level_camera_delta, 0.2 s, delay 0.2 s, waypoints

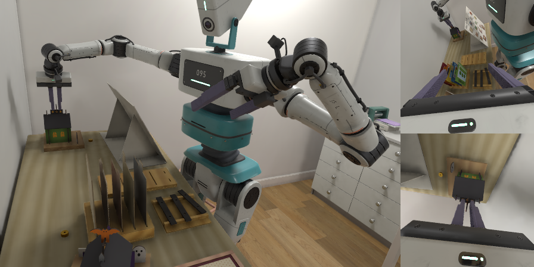R -608 400 1216, -16 94 31, -89 0 -46, 15. L 62 194 689, -60 61 52, 77 26 58, 128. Base. Camera 1398, 4 36 93, 99 -10 0

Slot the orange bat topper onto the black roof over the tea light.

R501482500500500500500 L500500500 B500500500
